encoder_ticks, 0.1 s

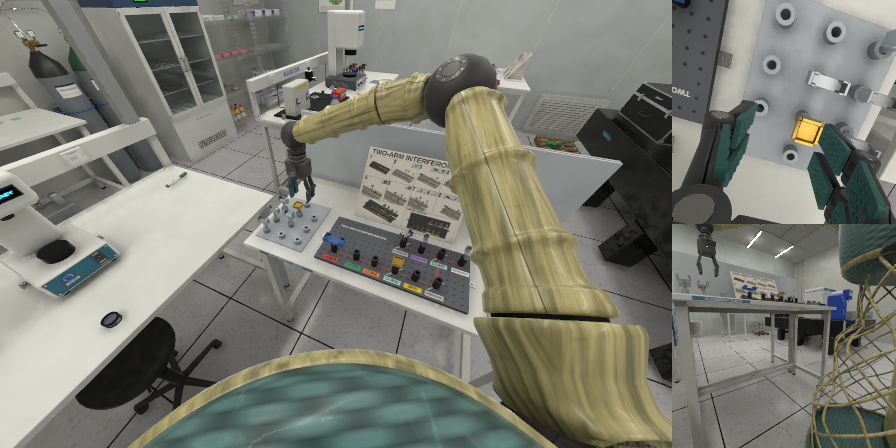R joints 113 10 50 77 -56 -65 -99, 854 41 1014, -1 0 -100, 50 86 -1, 62. Torso joints 706. Base. Camera 131 -10 1557, 70 -8 -71, -12 -99 0
3337,2158,2617,2922,1414,1313,920,62,706,0,0,2048

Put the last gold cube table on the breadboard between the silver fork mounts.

3305,2123,2622,2856,1415,1306,899,62,707,0,0,2048
